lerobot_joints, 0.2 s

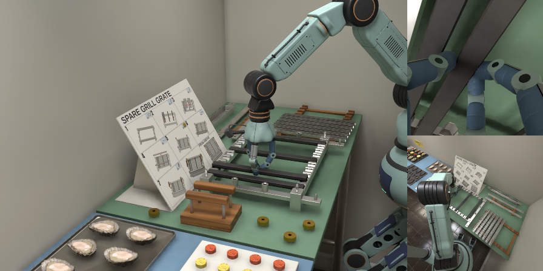R joints -25 27 93 -2 50 133, 462 239 66, 0 5 -100, -29 -96 -5, 11, tips 0 -28 146, 5 4 145, -5 4 145. Torso joints 230. Base. Camera 424 1450 664, 15 -91 -38, -99 -15 -4
{"j1.pos": -25.5, "j2.pos": 27.3, "j3.pos": 92.7, "j4.pos": -1.9, "j5.pos": 49.9, "j6.pos": 133.1, "grip.pos": 8, "thumb_x.pos": 0.0, "thumb_y.pos": -28.0, "thumb_z.pos": 146.2, "index_x.pos": 5.5, "index_y.pos": 4.0, "index_z.pos": 145.1, "middle_x.pos": -4.8, "middle_y.pos": 4.1, "middle_z.pos": 145.5, "t1.pos": 230.4, "forward.pos": 0.0, "left.pos": 0.0, "turn_left.pos": 0.0}

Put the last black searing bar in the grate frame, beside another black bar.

{"j1.pos": -25.4, "j2.pos": 27.6, "j3.pos": 93.0, "j4.pos": -1.8, "j5.pos": 49.1, "j6.pos": 132.9, "grip.pos": 13, "thumb_x.pos": 0.0, "thumb_y.pos": -4.4, "thumb_z.pos": 134.9, "index_x.pos": -18.9, "index_y.pos": -11.1, "index_z.pos": 124.0, "middle_x.pos": 20.7, "middle_y.pos": -12.1, "middle_z.pos": 122.8, "t1.pos": 230.5, "forward.pos": 0.1, "left.pos": 0.0, "turn_left.pos": 0.0}
